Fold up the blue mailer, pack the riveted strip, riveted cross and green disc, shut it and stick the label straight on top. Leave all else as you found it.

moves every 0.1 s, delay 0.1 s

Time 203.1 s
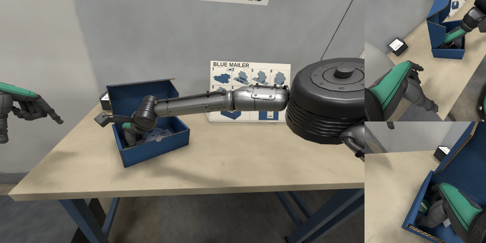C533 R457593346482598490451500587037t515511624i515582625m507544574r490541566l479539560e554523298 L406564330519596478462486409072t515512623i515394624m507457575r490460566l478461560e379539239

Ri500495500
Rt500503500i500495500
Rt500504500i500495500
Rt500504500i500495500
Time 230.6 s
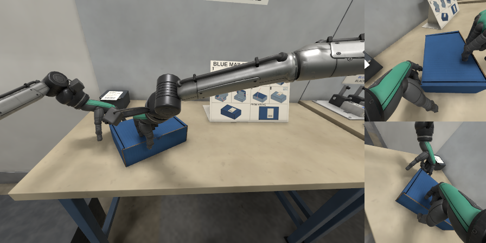C533 R474576339495600507442492581028t515517624i515578625m506544574r490541566l478539559e568505289 L442586360530591472445493417072t515512623i515394624m506456574r490460566l478461560e406547271

Ri501494500
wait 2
R501503499
R501502499i501494500
R501500499
R501498499i501493500
R501495499
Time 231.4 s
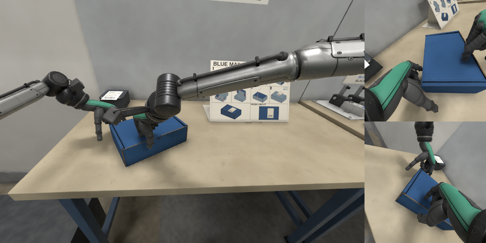C533 R475576338495600506442492581027t515517624i515576626m506544574r490541566l478539559e568505289 L442586360530591472445493417072t515512623i515394624m506456574r490460566l478461560e406547271

R500492499
R500490500i499503500
R500491500i499505500
R500494500
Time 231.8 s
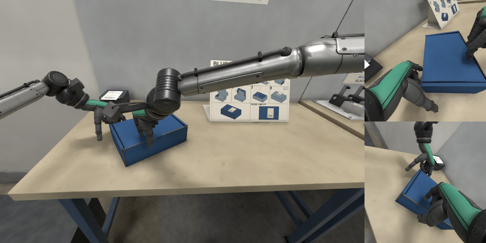C533 R475573338496600506442493581025t515517624i516571626m506544574r490541566l478539559e569504288 L442586360530591472445493417072t515512623i515394624m506456574r490460566l478461560e406547271

Ri500503500
hold
hold
R507484500500501500500t500496500i500504500e506493494 L494497499
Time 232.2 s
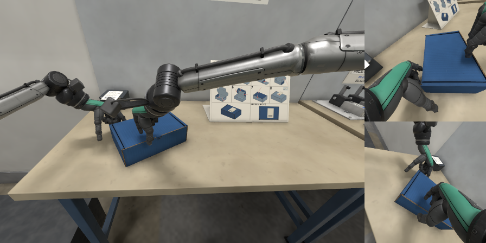C533 R475572338496600506442493581027t515518624i515576626m506544574r490541566l478539559e569504288 L442586360530591472445493417072t515512623i515394624m506456574r490460566l478461560e406547271

R517471500499502500500t500490500i500509500e516489489 L487494498
R538472501499504501500t500491500 L483491496501499500500
R557485501498505501500e552509486 L484489494501497500500
R569493502498506501500e561519483 L484487490503494500500
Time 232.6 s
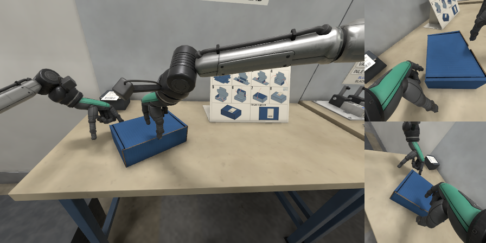C533 R485564338495600505445493583040t515509624i515584626m506544574r490541566l478539559e576501285 L437584359531591473445494416072t515512623i515394624m506456574r490460566l478461560e405546270

R571494502497506501500e559523479 L484483487504492500500
R570493501497507500500e556528476 L483479482506489500500
R570493500497507500500 L483477479507487500500
R571494501497507500500 L484477477508486499500
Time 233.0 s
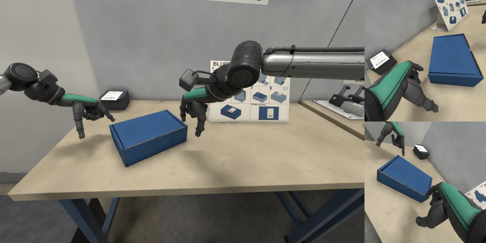C533 R513561339494600503453495588041t515508624i515585626m506544574r490541566l478539559e600510276 L431577354533593483457499410072t515512623i515394624m506456574r490460566l478461560e393545260

R571494502497506500500 L485477477507486499500
R571494503497506500500 L485477478507486499500
R571493502497507500500 L484477478507486499500
R571493502497507500500 L485477478507486499500
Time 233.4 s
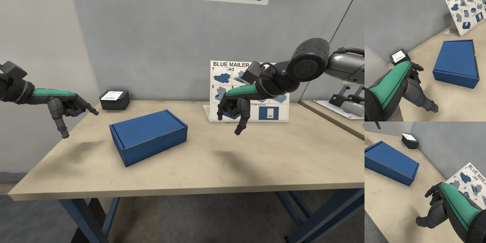C533 R541558339492600500461497592041t515508624i515585626m506544574r490541566l478539559e616522263 L424568346536593500475510404072t515512623i515394624m506456574r490460566l478461560e381544244

R567494502497506500500 L486479479507487500500
R544497501498504500500 L491486487504492500500
R519499501 L496495495501497500500
hold
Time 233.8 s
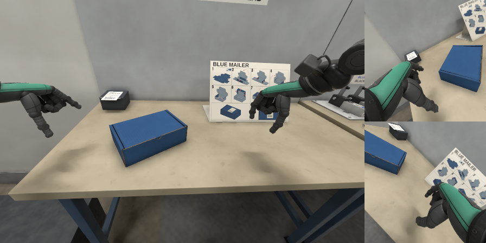C533 R563556339491600498467499594041t515508624i515585626m506544574r490541566l478539559e623532253 L419561340536593513490518402072t515512623i515394624m506456574r490460566l478461560e376542231

L499501501500500500500
L500500500
hold
hold
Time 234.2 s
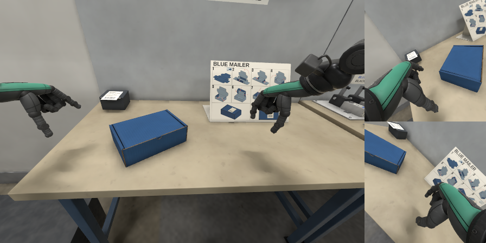C533 R563556339492600497467500594041t515508624i515585626m506544574r490541566l478539559e624532253 L420561339536593513490518402072t515512623i515394624m506456574r490460566l478461560e376542230

hold
L500501500
hold
L500500500
hold
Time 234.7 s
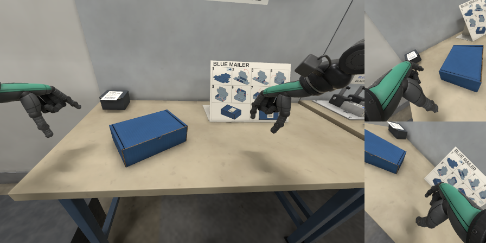C533 R563556339492600497467500594041t515508624i515585626m506544574r490541566l478539559e624532253 L420561340536593513490518402072t515512623i515394624m506456574r490460566l478461560e376542230

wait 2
Li501500500m500500501
Li503500500m499499511
Li506500500m498487534
Li507498500m499457548
Li506497499m501442539
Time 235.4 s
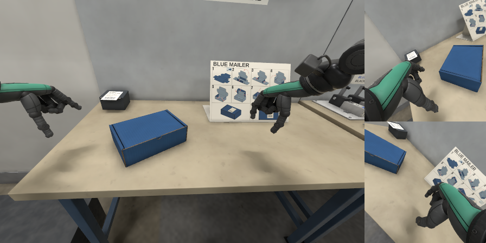C533 R563556339492600497467500594041t515508624i515585626m506544574r490541566l478539559e624532253 L420561340536593513490518402072t515512623i519398625m505452597r490460566l478461560e376542230

Lm502456518
Lm502475501
Lm500489499
hold
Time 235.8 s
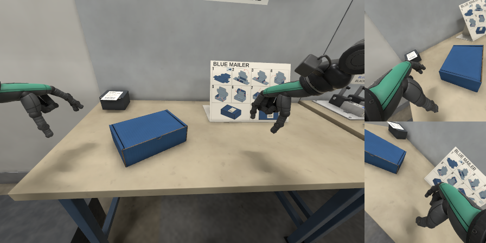C533 R563556339492600497467500594041t515508624i515585626m506544574r490541566l478539559e624532253 L420561340536593513490518402096t515513623i524395624m506399625r490460566l478461560e376542230

hold
L479504508513496500500t500490502i500509501m500507500
L458508517526492500500t500484502i500515501m500512500
L445512520533490501500t500484501i500515501m500512500
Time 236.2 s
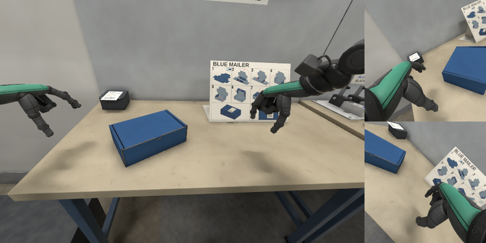C533 R563556339491600497467500594041t515508624i515585626m506544574r490541566l478539559e623532252 L414562342535591524493528404094t515508624i524400625m506397625r490460566l478461560e375542228

L448511520532490501500t500488500i500513500m500512500
L460508515525492501500t500489500i500513500m500512500
L473505511518494501500t500487500i500512500m500512500
L480503508514496501500t500486500i500512500m500512500
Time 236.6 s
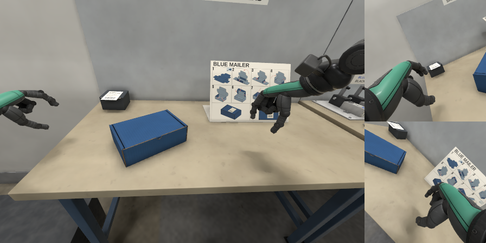C533 R563556339492600497467500594041t515508624i515585626m506544574r490541566l478539559e624532253 L397565351530574560504562421060t515491625i524418625m506413625r490460566l478461560e374546219

L482504508512497500500t500489500i500505500m500512500
L483504509512497500500t500497500i500505500m500510500
L483504508511496501500t500498500i500504500m500505500
L487503504t500498500i500502500
